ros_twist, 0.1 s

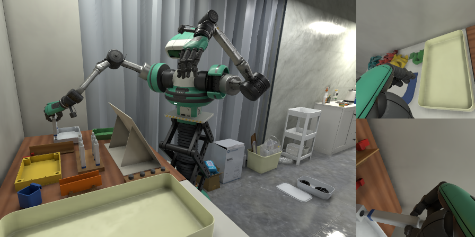R 548 -575 168, -30 -62 -72, 88 -47 3, 5, tips 16 31 124, 17 58 126, 7 45 63, -10 43 56, -22 42 51. L 500 240 461, 1 0 -100, -100 0 -1, 96, tips 15 12 123, 21 -106 124, 4 -106 125, -13 -107 122, -28 -104 102. Base. Camera 1134 553 479, -85 -47 -25, -49 87 4

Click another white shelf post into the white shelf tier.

right_twist: {linear: {x: 0.004, y: 0.000, z: -0.032}, angular: {x: 0.00, y: 0.00, z: 0.00}}
right_gripper: {position: 0.000}
right_thumb: {thumb_x: 0.000, thumb_y: 0.000, thumb_z: 0.000}
right_index: {index_x: 0.000, index_y: 0.000, index_z: 0.000}
right_middle: {middle_x: 0.000, middle_y: 0.000, middle_z: 0.000}
right_ring: {ring_x: 0.000, ring_y: 0.000, ring_z: 0.000}
right_little: {little_x: 0.000, little_y: 0.000, little_z: 0.000}
left_twist: {linear: {x: 0.000, y: 0.000, z: 0.000}, angular: {x: 0.00, y: 0.00, z: 0.00}}
left_gripper: {position: 0.096}
left_thumb: {thumb_x: 0.000, thumb_y: 0.000, thumb_z: 0.000}
left_index: {index_x: 0.000, index_y: 0.000, index_z: 0.000}
left_middle: {middle_x: 0.000, middle_y: 0.000, middle_z: 0.000}
left_ring: {ring_x: 0.000, ring_y: 0.000, ring_z: 0.000}
left_little: {little_x: 0.000, little_y: 0.000, little_z: 0.000}
cmd_vel: {linear: {x: 0.000, y: 0.000}, angular: {z: 0.00}}
